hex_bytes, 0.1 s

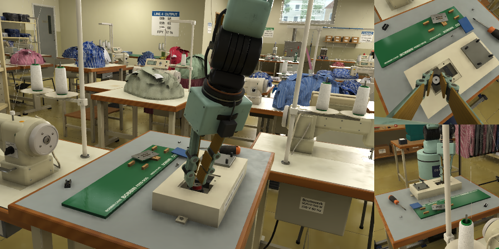R 43 340 707, -16 94 29, 88 0 47, 24. Base. Camera 417, 2 28 96, 100 -5 0

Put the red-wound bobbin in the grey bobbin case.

8017FC817800800800FFF800800800
